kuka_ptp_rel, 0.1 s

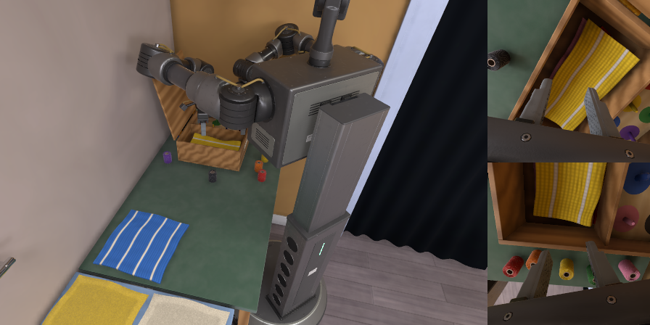R joints 92 -2 -112 101 -68 -3 127, 426 0 172, 0 0 -100, 91 -42 0, 45. L joints 93 20 -115 101 -66 -1 -126, 501 164 173, 0 0 -100, 91 -42 0, 43. Torso joints 842. Base. Camera -538 645 969, 62 -43 -65, -53 -85 6

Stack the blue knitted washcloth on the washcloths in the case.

R: PTP_REL {A1 0.06, A2 -0.48, A3 -0.12, A4 -0.38, A5 -0.28, A6 0.30, A7 -0.23}
L: PTP_REL {A1 0.01, A2 -0.11, A3 -0.07, A4 -0.11, A5 -0.09, A6 0.22, A7 -0.21}
L: GRIP(46.1)
